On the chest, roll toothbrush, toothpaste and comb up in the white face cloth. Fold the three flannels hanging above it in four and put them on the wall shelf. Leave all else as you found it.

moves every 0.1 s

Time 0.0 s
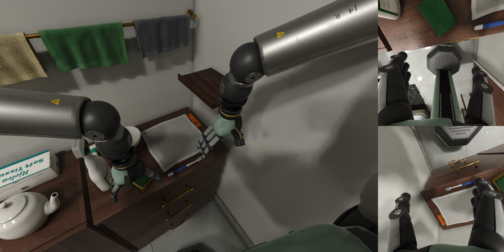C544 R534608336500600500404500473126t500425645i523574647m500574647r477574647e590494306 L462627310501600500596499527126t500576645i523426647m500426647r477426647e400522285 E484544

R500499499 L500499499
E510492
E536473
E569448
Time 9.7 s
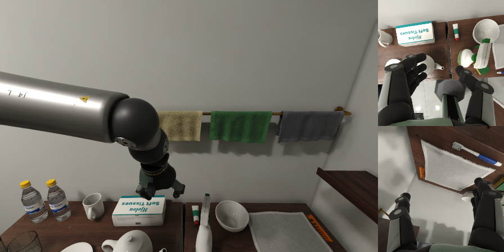C520 R624626312504574567409530473126t500425645i523574647m500574647r477574647e645558193 L485586345501591542598507482060t500540645i523462647m500462647r477462647e414503302 E516520

R471509528504490489500e508527535
R470505527504490487500e506519538
R469501527504489485500e504512541
R467498528504488482500e502509547
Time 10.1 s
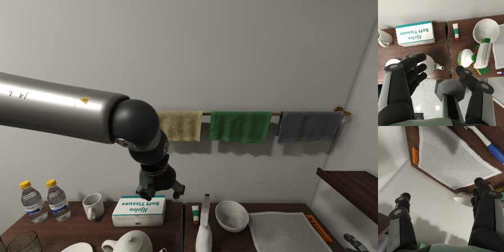C520 R609629326507568573424551460126t500425645i523574647m500574647r477574647e648568209 L485586344501591542598507482060t500540645i523462647m500462647r477462647e414503302 E516520

R470496525503488481500e500501546
R472495522503487479500e498496544
R475493520503486474500e495490546
R478493517501483466500e492483551
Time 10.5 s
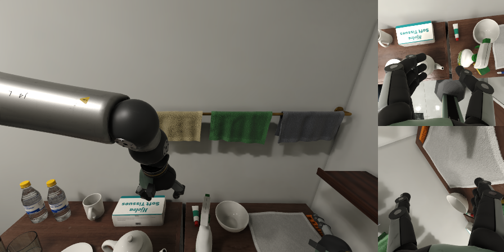C520 R598627336515561578458575449126t500425645i523574647m500574647r477574647e647566229 L485587344501591542598507482060t500540645i523462647m500462647r477462647e414503302 E516520

R482493515499479458500e489479551
R486494512496477452500e484479550
R490494509494476449500e482479546
R493494507493477450500e482482540
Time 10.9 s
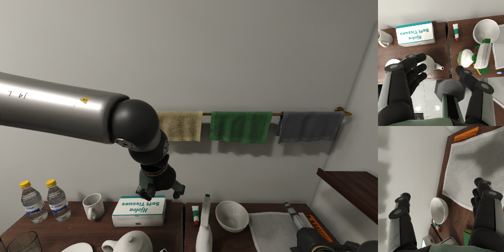C520 R594624341528550582536574443126t500425645i523574647m500574647r477574647e641557249 L485587344501591542598507482060t500540645i523462647m500462647r477462647e414503302 E516520

R494493505493478450500e481485535
R493491505493479451500e479487532
R493491506493481453500e479489529
R492489506494482453500e479489526
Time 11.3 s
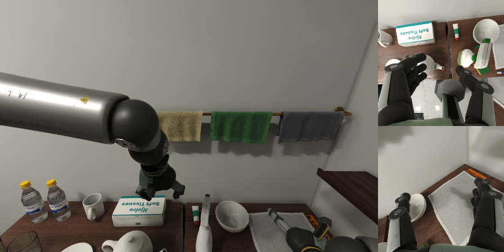C520 R591621344533538587586527456126t500425645i523574647m500574647r477574647e633551263 L485587344501591542598507482060t500540645i523462647m500462647r477462647e414503302 E516520

R491488506495483454500e480489523
R490487506495484455500e479489521
R489485505495485457500e478488521
R487484505496486458500e477486519
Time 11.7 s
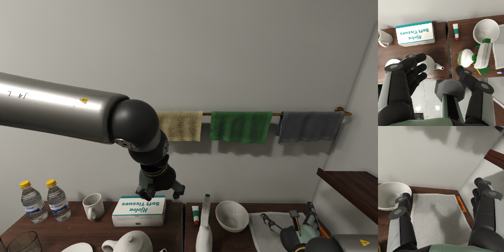C520 R586614347530521593587453483126t500425645i523574647m500574647r477574647e624545273 L485587344501591542598507482060t500540645i523462647m500462647r477462647e414503302 E516520

R486485505498487459500e477489519
R486485505499488460500e478490518
R485485504500489461500e478490516
R485485503500490464500e479490514
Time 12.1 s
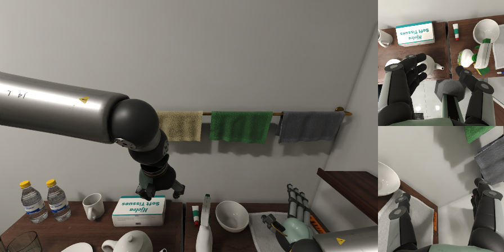C520 R580607350520506598546411496126t500425645i523574647m500574647r477574647e615541280 L485586344501591542598507482060t500540645i523462647m500462647r477462647e414503301 E516520

R484486502501491466500e478491513
R484487502502491468500e480492512
R484488501502492469500e479493511
R484489501503493471500e482492509
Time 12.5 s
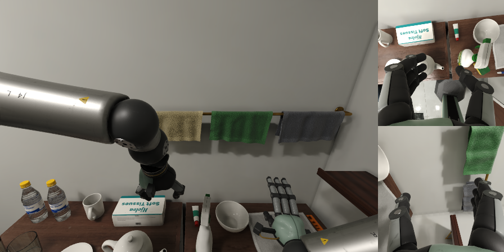C520 R573602351508497600499400497126t500425645i523574647m500574647r477574647e607537284 L485586344501591542598507482060t500540645i523462647m500462647r477462647e414503301 E516520

R486490500503494474500e483493508
R487491499503494476500e484494507
R487492499503495479500e484495507
R488494499503496481500e486495506
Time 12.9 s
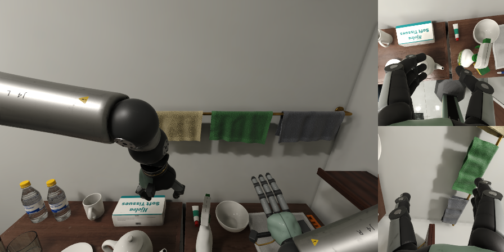C520 R567598352497491600464407491126t500425645i523574647m500574647r477574647e601534287 L485586344501591542598507482060t500540645i523462647m500462647r477462647e414503301 E516520

R490494499503496483500
R491495499503497486500
R492496498502497488500
R495497498502498491500
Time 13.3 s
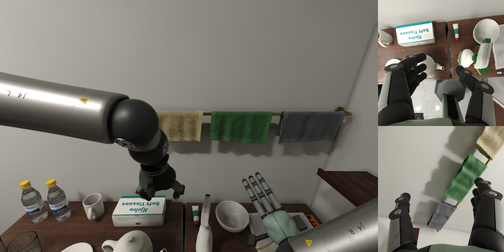C520 R563596352490489599446417486126t500425645i523574647m500574647r477574647e598533288 L485587344501591542598507482060t500540645i523462647m500462647r477462647e414503301 E516520

R496497498502499493500
R497498498501499496500
hold
hold
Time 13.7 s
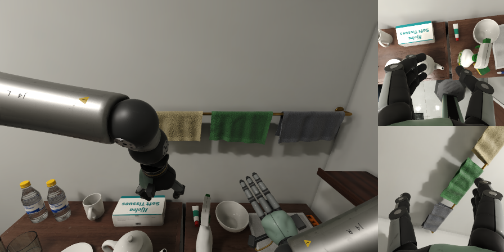C520 R562596352489488599442420484126t500425645i523574647m500574647r477574647e597533289 L485586344501591542598507482060t500540645i523462647m500462647r477462647e414503301 E516520

R500499499
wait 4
R500499497
hold
R500499498
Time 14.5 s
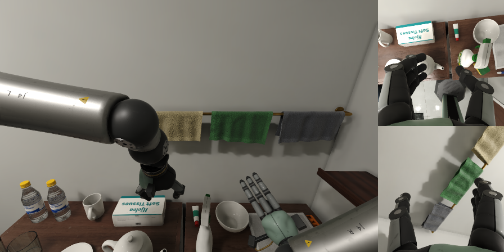C520 R562596351489488599442420484126t500425645i523574647m500574647r477574647e597533288 L485586344501591542598507482060t500540645i523462647m500462647r477462647e414503301 E516520

hold
hold
R502502497500502503500t500503500i500497500m500497500r500497500e496498501 L499502501
R504506496499503507500t500506500i500494500m500494500r500494500e503503500 L499504502500499500500
R506509496498505511500t500509500i500491500m500491500r500491500e521521497 L499506504500498499500
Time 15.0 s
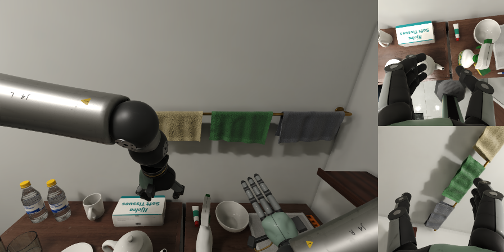C520 R563597351492489599446417486125t500428645i523570647m500570647r477570647e598533288 L485588345501591542598507483060t500540645i523462647m500462647r477462647e414504302 E516520

R508511495498506515500t500510500i500490500m500490500r500490500e534537493 L499508506499498499500
R510512495498507516500t500510500i500490500m500490500r500490500e535542491 L499510507499498499500
R510511496498507516500t500508499i500490499m500490499r500490499e528539490 L499511508499498499500
R509510496498507516500t500506499i500489499m500489499r500489499e522534490 L498513509499498499500
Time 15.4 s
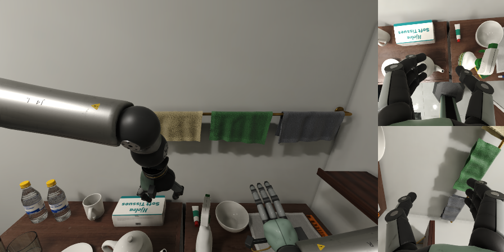C520 R567602350505492600466406494101t500439646i523557647m500557647r477557647e613550284 L484592349501591541599505486060t500540645i523462647m500462647r477462647e414506305 E516520

R508510496499507516500t500506500i500491500m500491500r500491500e516528491 L497514510499497499500
R507509496499507516500t500507500i500496500m500496500r500496500e513523492 L498514511499497499500
R507509496499506516500t500508499i500497500m500497500r500497500e510521492 L499515512499497499500
R506508497499506516500t500501500i500497500m500497500r500497500 L500514511499498499500
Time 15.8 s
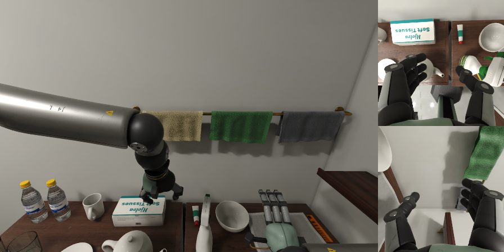C520 R570607349517497599490401498086t500446645i523550646m500550646r477550646e620562279 L483599354500592539599504490060t500540645i523462647m500462647r477462647e415510309 E516520

R505507498499506516500t500510501i500491500m500491500r500491500 L499514511499498499500
R505506498500506516500t500499500i500499500m500499500r500499500 L499514511499498499500
R504504498500506517500t500503499e507518491 L499514512499498499500
R503503498500506517500t500500499e508522491 L500514512498498499500
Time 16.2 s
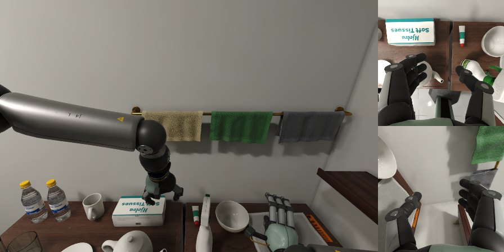C520 R573610348526502597512401499078t500449646i523545646m500545646r477545646e624569275 L483605359500593537600502493060t500540645i523462647m500462647r477462647e416514313 E516520

R503503498500506516500i500502500m500502500r500502500 L501514512
R503501499500506516500e505519490 L500514512498499500500
R502500499501506517500e504521490 L500514512498499500500
R502501500501506517500e503519491 L501513512498499499500
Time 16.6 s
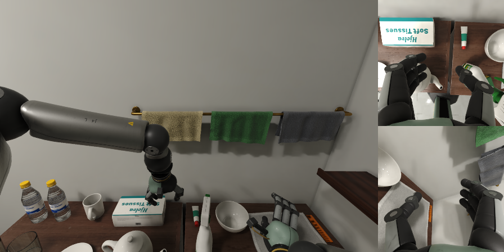C520 R575612348534511593540408496080t500450645i523548646m500548646r477548646e627579270 L483613366500594533600502495060t500540645i523462647m500462647r477462647e418518316 E516520

R501500501501505516500 L502512512498499499500
R501500501502505516500e500515493 L503512514498499500500
R500500501502506517500 L503512514498499500500e510513511
R501500502502506517500 L504512514498499500500e508517512
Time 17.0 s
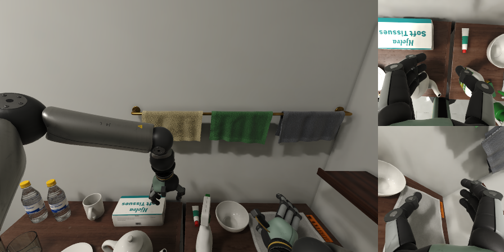C520 R575612349539519590561421490080t500450645i523548646m500548646r477548646e627587266 L484618372500595530600501497060t500540645i523462647m500462647r477462647e422522320 E516520

R501499502502505516500 L505511514498499500500e509517512
R500499502502505516500e498516494 L506511513498500499500e512512510
R501500502503506517500 L506512513498500499500
R501499502503506517500 L506512513498499500500
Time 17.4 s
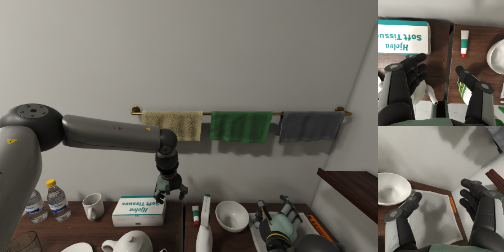C520 R576613351541526587578440482080t500450645i523548646m500548646r477548646e627595262 L487624378501597526600500497060t500540645i523462647m500462647r477462647e426528324 E516520

R501498502503506516500e494518493 L506512512497499500500
R502499502502506516500 L507512511497500500500
R502499502503506516500 L508513511497500500500
R503498502503507516500 L509513510497500500500
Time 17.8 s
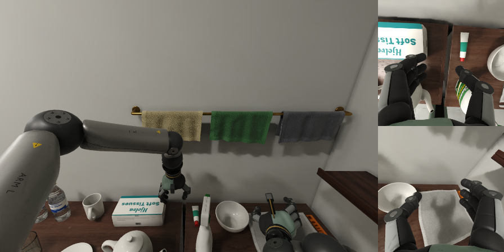C520 R577613352542533585588462472080t500450645i523548646m500548646r477548646e624603258 L490630384500598521600500498060t500540645i523462647m500462647r477462647e433532328 E516520

R504497502503507516500e490521493 L509513509498500500500e517516508
R505498501503507515500e489520494 L509514507498500500500e514520508
R506497501504507515500e488518495 L509514506498500500500
R507497502504507516500e487518495 L511514506498500500500
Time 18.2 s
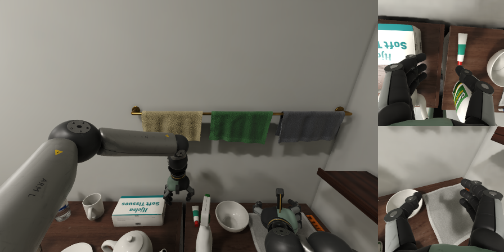C520 R579613353542540582591485461080t500450645i523548646m500548646r477548646e619614255 L494637387500599517600500498060t500540645i523462647m500462647r477462647e440538331 E516520

R509496502504507516500e487517496 L512514505498500500500
R509496501504508515500e486516497 L513514504497500500500
R509496501505508515500e486514499 L513513504
R510497502505508515500e486513499 L513512504498500500500
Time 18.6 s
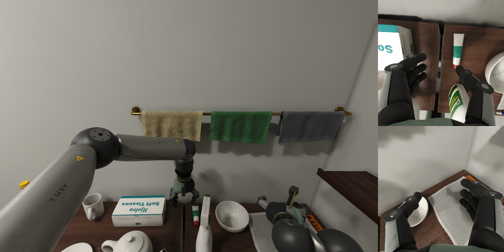C520 R583612355541545579586510450080t500450645i523548646m500548646r477548646e612622253 L499643390500599513600500498060t500540645i523462647m500462647r477462647e448544332 E516520

R511496502505508515500e487511500 L513512503498500500500
R511495502505508515500e486510500 L515512502498500500500
R511495502505508514500e489507500 L514511502498500500500
R512496502505508514500e491506499 L513511501
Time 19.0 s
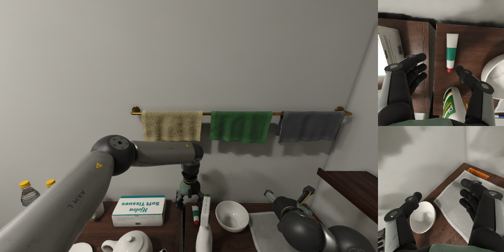C520 R588611356540549578575533442080t500450645i523548646m500548646r477548646e605628252 L506649391500600509600501498060t500540645i523462647m500462647r477462647e458549333 E516520

R513495502505508515500e492505499 L512509500499500499500
R512494501505509514500e492505499 L511507500499500500500
R512494501505509513500e493504501 L509506500499500500500
R511495501504507511500e494502502 L507505499
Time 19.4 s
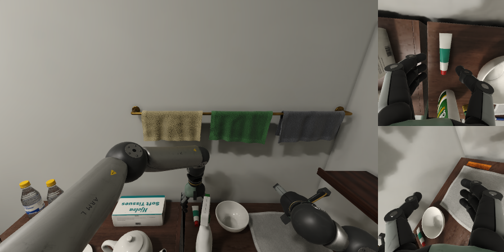C520 R593609357539551577560550437080t500450645i523548646m500548646r477548646e600631252 L511653392500600508600500498060t500540645i523462647m500462647r477462647e465553332 E516520

R508496501503505508500e497500502 L505504499
R503497500502503504500
R500498499 L500500498
hold
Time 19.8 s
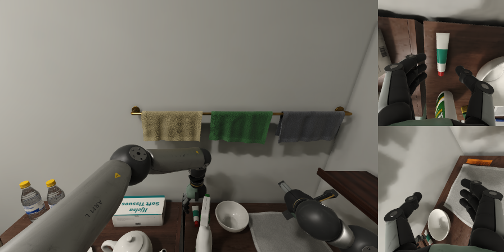C520 R596608358538552576549558435080t500450645i523548646m500548646r477548646e598632252 L512655392500600507600500498060t500540645i523462647m500462647r477462647e467555332 E516520

hold
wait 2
L498499499
R499498500
hold
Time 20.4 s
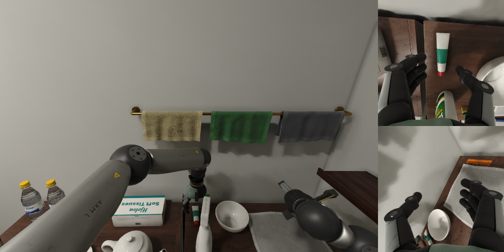C520 R596608358538552576550558435080t500450645i523548646m500548646r477548646e599632252 L512655392500600507600500498060t500540645i523462647m500462647r477462647e467555332 E516520

hold
hold
R499499498 L499502498t500497500i500504500m500504500r500504500
L499506498499499500500t500495500i500505500m500505500r500505500
L498512497t500495500i500505500m500505500r500505500
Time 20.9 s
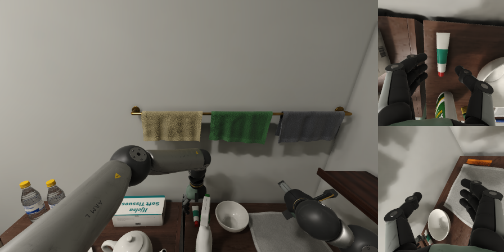C520 R596608358538552576550558435080t500450645i523548646m500548646r477548646e598632252 L512655392500600507600500498057t500539645i523464647m500464647r477464647e467556332 E516520

L499516497t500495500i500504500m500504500r500504500
L499516497t500496499
L499514497t500487498i500507499m500507499r500507499
L499512497499499500500t500498500i500501500m500501500r500501500e507517498
